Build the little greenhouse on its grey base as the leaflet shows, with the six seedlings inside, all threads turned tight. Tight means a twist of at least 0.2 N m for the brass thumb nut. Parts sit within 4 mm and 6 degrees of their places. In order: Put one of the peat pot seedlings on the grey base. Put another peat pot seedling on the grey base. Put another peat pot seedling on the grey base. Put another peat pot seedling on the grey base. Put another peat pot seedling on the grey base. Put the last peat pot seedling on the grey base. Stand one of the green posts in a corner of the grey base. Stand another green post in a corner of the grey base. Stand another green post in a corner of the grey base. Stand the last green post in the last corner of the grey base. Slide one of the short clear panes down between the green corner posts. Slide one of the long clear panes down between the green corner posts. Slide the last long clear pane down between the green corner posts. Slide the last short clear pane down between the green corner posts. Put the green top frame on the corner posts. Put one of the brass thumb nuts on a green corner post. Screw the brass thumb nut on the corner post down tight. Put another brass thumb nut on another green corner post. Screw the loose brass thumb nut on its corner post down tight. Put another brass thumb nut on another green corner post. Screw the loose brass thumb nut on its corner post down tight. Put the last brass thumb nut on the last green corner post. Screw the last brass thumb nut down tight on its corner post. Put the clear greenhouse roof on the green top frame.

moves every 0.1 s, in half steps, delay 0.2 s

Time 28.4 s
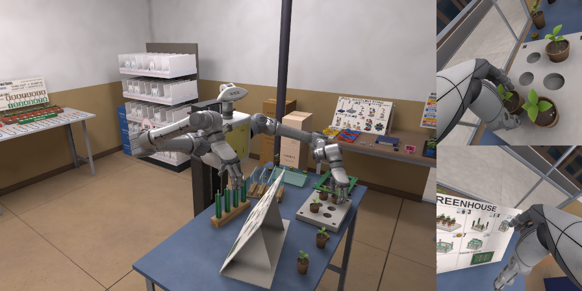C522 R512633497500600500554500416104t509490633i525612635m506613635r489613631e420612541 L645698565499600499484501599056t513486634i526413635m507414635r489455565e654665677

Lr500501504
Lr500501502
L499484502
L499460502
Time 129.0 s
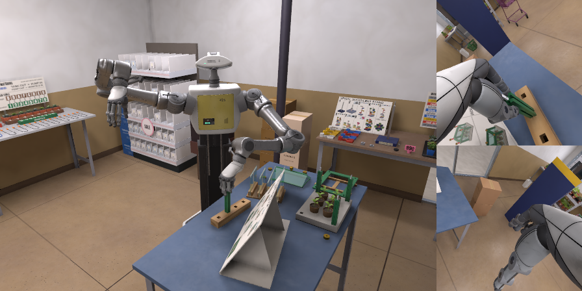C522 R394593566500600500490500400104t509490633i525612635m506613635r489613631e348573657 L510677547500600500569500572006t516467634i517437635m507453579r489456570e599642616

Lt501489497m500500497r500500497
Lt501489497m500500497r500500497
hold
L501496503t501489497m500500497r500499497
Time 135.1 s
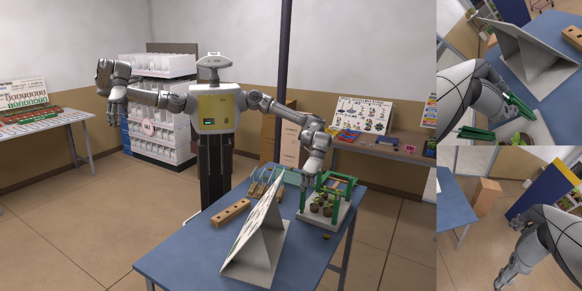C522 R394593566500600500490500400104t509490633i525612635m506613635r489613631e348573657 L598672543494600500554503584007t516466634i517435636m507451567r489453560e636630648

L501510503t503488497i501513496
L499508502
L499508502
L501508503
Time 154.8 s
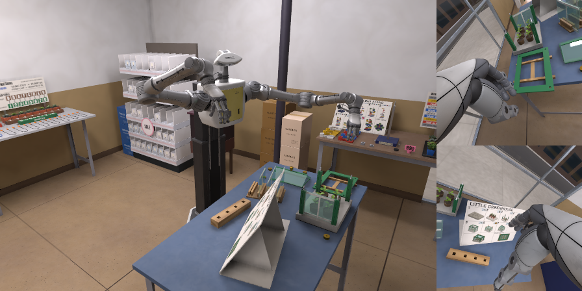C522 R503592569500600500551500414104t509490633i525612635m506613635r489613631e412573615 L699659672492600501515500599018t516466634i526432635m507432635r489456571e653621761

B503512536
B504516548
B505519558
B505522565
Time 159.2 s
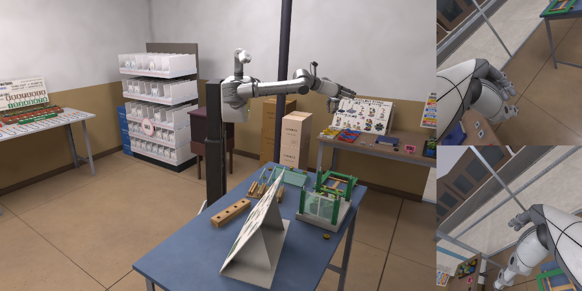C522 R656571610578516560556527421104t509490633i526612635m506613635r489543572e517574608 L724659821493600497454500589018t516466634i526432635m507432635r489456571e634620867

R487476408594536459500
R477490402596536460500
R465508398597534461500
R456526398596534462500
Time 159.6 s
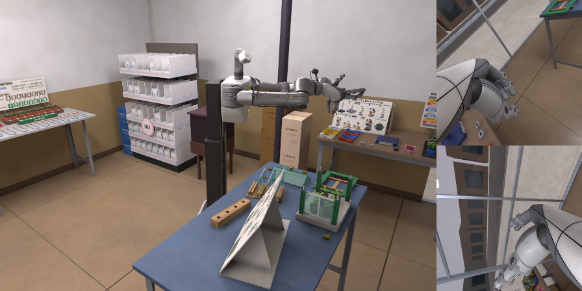C522 R657561590586458529550561439104t509490633i526612635m506613635r489543572e516583606 L724659821493600497454500589018t516466634i526432635m507432635r489456571e634620867

R450546402596534462500e493566492
R444562408595534464500e497566494
R439582414597534465500e491570495
R433596425597534465500e490568497
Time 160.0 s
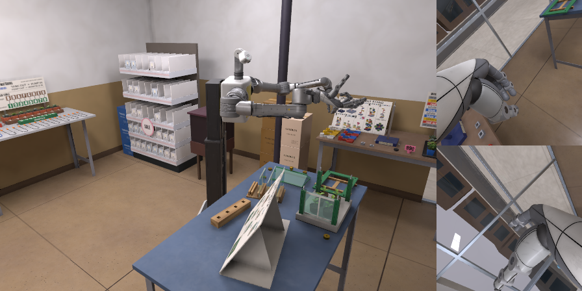C522 R646570562568438461561577482104t509490633i526612635m506613635r489543572e514596605 L724659821493600497454500589018t516466634i526432635m507432635r489456571e634620867

R430612441598536468500e487568502
R427622455597536470500
R424628476597538470500
R422638493599538470500
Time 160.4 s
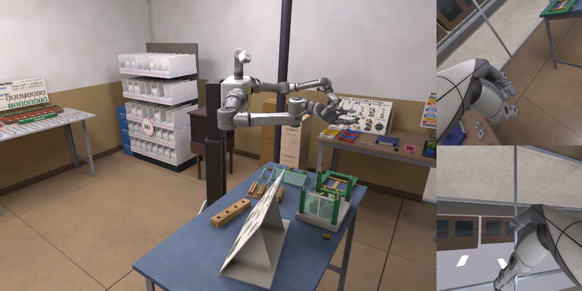C522 R630594546539472413578560516104t509490633i526612635m506613635r489543572e509610605 L724658821493600497454500589018t516466634i526432635m507432635r489456571e634620867

R420638515598540472500
R419634534598540477500
R419628559597540478500
R418618579599542479500
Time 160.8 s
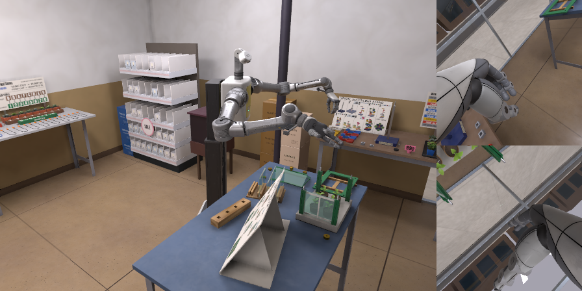C522 R615623547516527405592530524104t509490633i526612635m506613635r489543572e503626609 L724659821493600497454500589018t516466634i526432635m507432635r489456571e634620867

R420602596597542483500
R423584609592538487500
R429560610583534492500
R437540603573530493500
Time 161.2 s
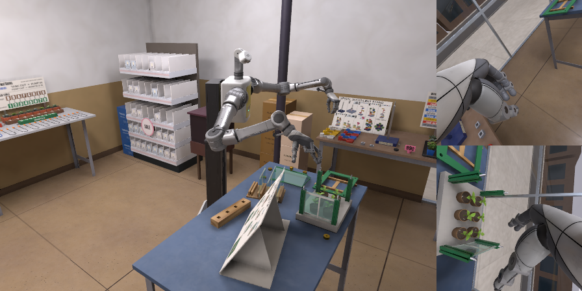C522 R595652569501586450600501504104t509490633i526612635m506613635r489543572e494641617 L724659821493600497454500589018t516466634i526432635m507432635r489456571e634620867

R445524596563524497500
R453514586553520498500
R470506554534512500500
hold
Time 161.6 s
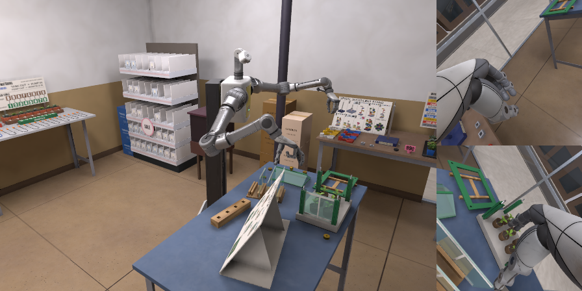C522 R583659592500600494599499485104t509490633i526612635m506613635r489543572e486649625 L724659821493600497454500589018t516466634i526432635m507432635r489456571e634620867

hold
R499498502
Rt500503501i500498501m500499500 L497496501
R498492504502506501500t501507501i500495501m500495500 L490476506500496500500
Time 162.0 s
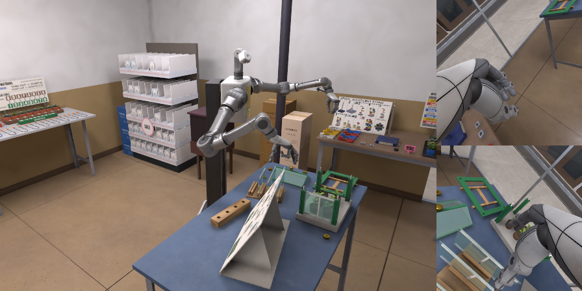C522 R582659594499600500599500483104t509490633i526612635m506613635r489543572e485649626 L724659821493600497454500589018t516466634i526432635m507432635r489456571e634620867

R499492502501514503500t502510501i500491501m500492500 L481456510500490500500
R499520502502522505500t502511500i500491500m500489500e509514505 L459448522501476498500
R498556504503526508500t502509499m500489500 L435450534502460496500
R498566504502520505500t501509500m500489500 L415460541502450496500
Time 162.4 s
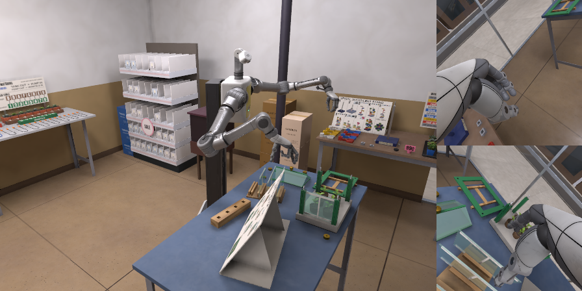C522 R582659594498600501597502476090t510498634i525602638m506607635r489543572e486650626 L721653822494600497449500586018t516466634i526432635m507432635r489456571e630618874

R496558503501512503500t501509500i500498498m500489500 L407474544501446498500
R499536502t502510500i500494499m500489500 L405486543501444498500
R499514502t502511500i500491500m500489500 L406494541501444498500
Rt502510500i500490500m500489500 L408500542503444499500
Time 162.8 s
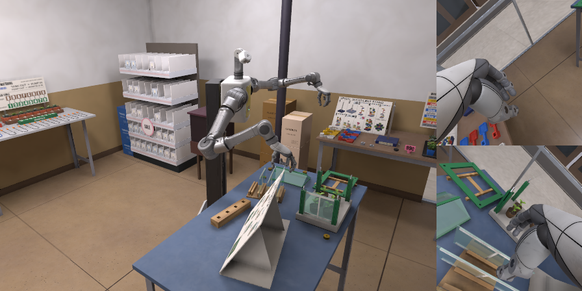C522 R582672595494600503593506464070t512510634i526598636m506593635r489543572e486655630 L703645831498600497421500561018t516466634i526432635m507432635r489456571e608612895

Rt502509500i500489500m500489500 L407506544502444501500
Rt501509500i500489500m500489500 L413516540502448501500
Rt501508500i500489500m500489500 L423528534502454501500
Rt501508500i500489500m500495500 L446536526502468501500
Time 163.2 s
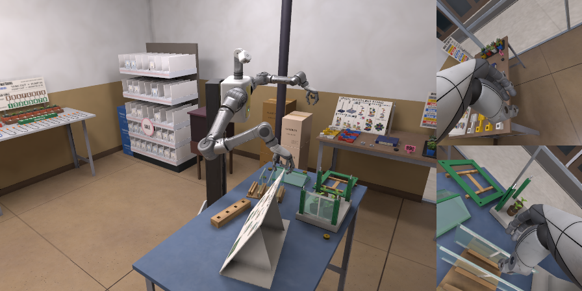C522 R582673595494600503593506464042t514523634i526584635m506577635r489543572e486656630 L681646841501600499402501519018t516466634i526432635m507432635r489456571e589600905

R500500500t501508500i500489500m500495500 L470540518502482501500
Rt500502500i500495500m500496500 L488528510501492503500
Rt500503500i500495500
Rm500498499
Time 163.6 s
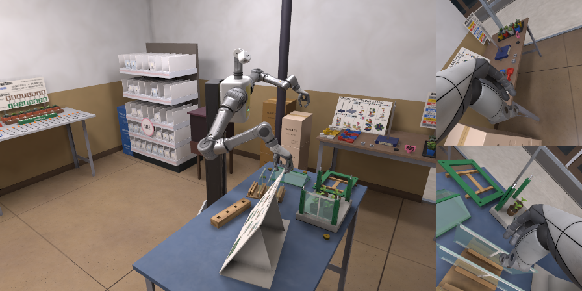C522 R582673595494600503593506464024t515531634i526572636m506571635r489543572e486656630 L674653845501600500400501502018t516466634i526432635m507432635r489456571e583598907

Rt501512497i499493498m500495498r500500498
Rt500501500i500498500m501500500r500500499
Rt500504499i500497500m500498500
Rt500509497i499495499m500495498r500500498
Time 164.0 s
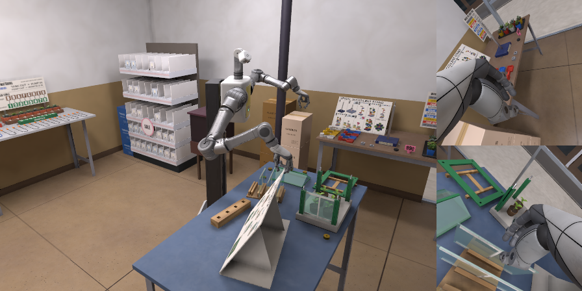C522 R582673595494600503593506464013t516537633i525567635m506566634r489543571e486656630 L674654845500600500400500502018t516466634i526432635m507432635r489456571e583598907

Rt500497501i500501500m500502500r500500501 L498500504
Rm500503501
hold
hold
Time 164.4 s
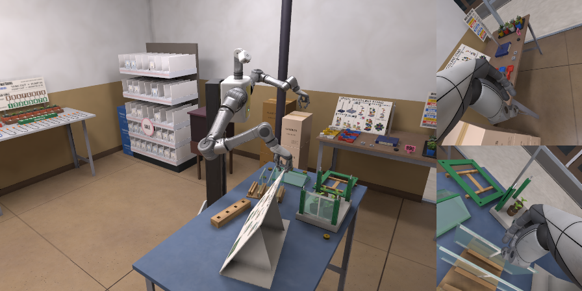C522 R582673595494600503593506464009t517539633i525565635m507564634r489543570e486656630 L674654845500600500400500502018t516466634i526432635m507432635r489456571e583598907

R498518499
R498538499498500499500
R498546499
R496540500
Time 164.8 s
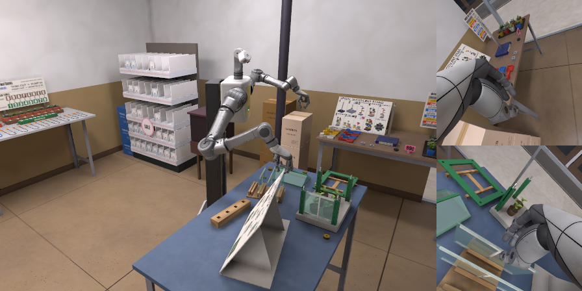C522 R582676595494600503593506464018t516533634i525568635m507567635r489543571e486657631 L674654845500600500400500502018t516466634i526432635m507432635r489456571e583598907

R497522501
hold
hold
hold
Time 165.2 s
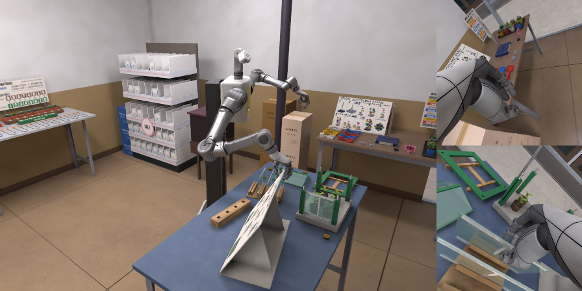C522 R582683595495600502593506464018t516533634i525568635m507567635r489543571e485660634 L674654845500600500400500502018t516466634i526432635m507432635r489456571e583598907

R498500499t504519496i498486495m499487493
Rt504523494
Rt504523494i498486495m499487493
Rt505523491i498487493m500488492
Rt505525489
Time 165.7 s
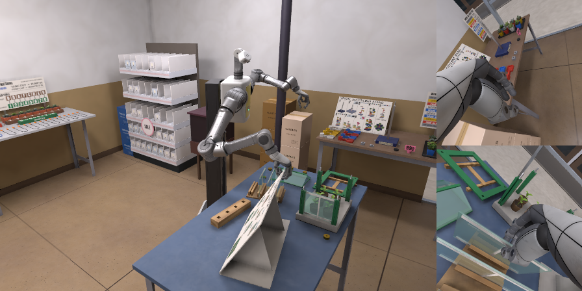C522 R582683594495600502593506464000t518545633i524559632m506559631r489543571e485660634 L674654845500600500400500502018t516466634i526432635m507432635r489456571e583598907

hold
Ri499488494
hold
hold
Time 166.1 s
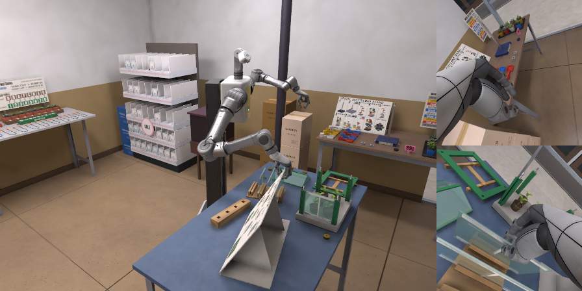C522 R582683594495600502593506464000t518545633i524559632m508559630r489543571e485660634 L674654845500600500400500502018t516466634i526432635m507432635r489456571e583598907

R499480502
R499460502
R497446501
R498436499
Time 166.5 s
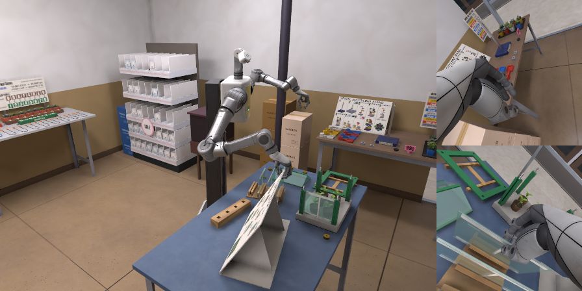C522 R582679594495600502593506464000t518545633i526558632m508559630r489543571e485658632 L674654845500600500400500502018t516466634i526432635m507432635r489456571e583598907

R502414496499502502500
R508392493
R526386480500506500500e546442443
R546392463500510500500
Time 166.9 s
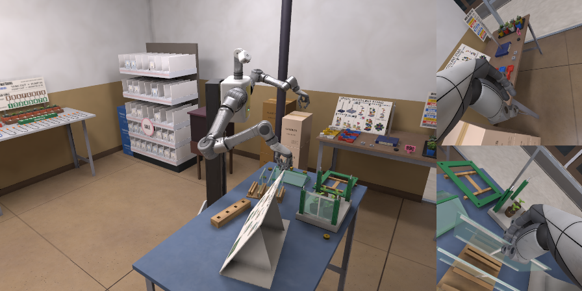C522 R583664594494600502593506463000t518545633i526558632m508559630r489543571e488649624 L674654845500600500400500502018t516466634i526432635m507432635r489456571e583598907

R564406446500514500500
R576420436500518500500
R582434430498520499500
R582446430499520497500
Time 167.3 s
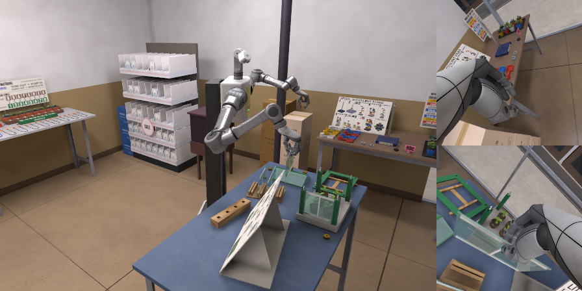C522 R596641583494600503589507454000t518545633i526558632m508559630r489543571e504634611 L674654845500600500400500502018t516466634i526432635m507432635r489456571e583598907

R570462440497518496500
R555480452496514498500
R534506470496508498500
R516524486497504496500
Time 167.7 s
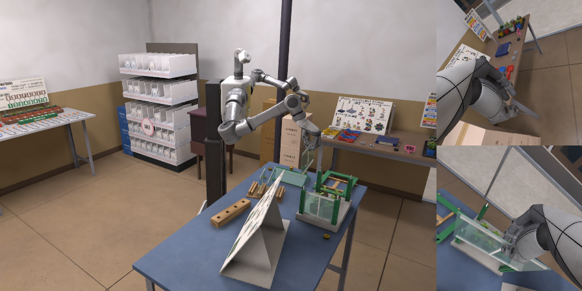C522 R611633570494600504582507444000t518545633i526558632m508559630r489543571e519620605 L674654845500600500400500502018t516466634i526432635m507432635r489456571e582598907

R504522497
hold
R499500502
hold
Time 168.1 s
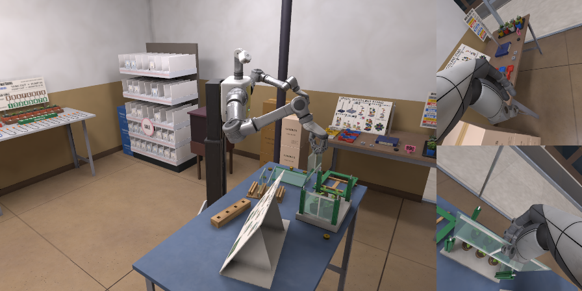C522 R614636567495600503581506441000t518545633i526558632m508559630r489543571e520622606 L674654845500600500400500502018t516466634i526432635m507432635r489456571e582598907

R497500501
R495514502501502503500
R495530502503504506500
R497536501
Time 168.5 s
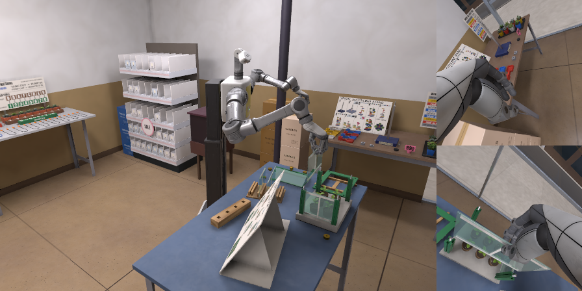C522 R614638567495600503581506441000t518545633i526558632m508559630r489543571e520623606 L674654845500600500400500502018t516466634i526432635m507432635r489456571e582598907

R499532502502502501500
R497520501
hold
hold
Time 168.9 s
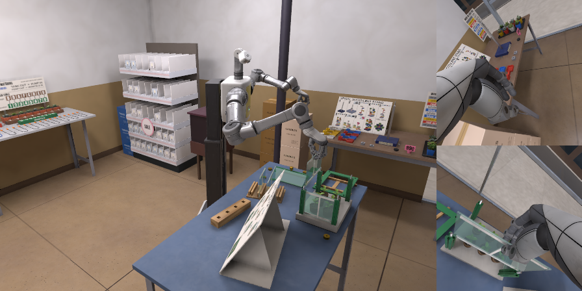C522 R614645567492600505579509440000t518545633i526558632m508559630r489543571e520626606 L674654845500600500400500502018t516466634i526432635m507432635r489456571e582598907

R498496504
R498498504
R496510503
R496520503
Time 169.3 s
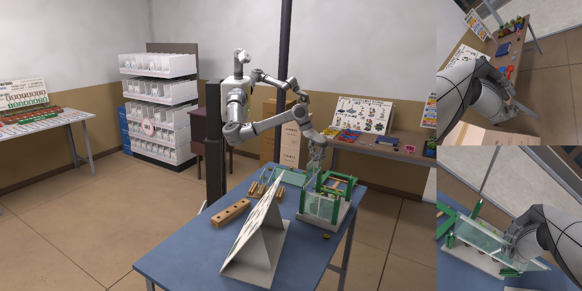C522 R614645567493600505579509440000t518545633i526558632m508559630r489543571e520626606 L674654845500600500400500502018t516466634i526432635m507432635r489456571e582598907

R499516502
R499504502
hold
hold
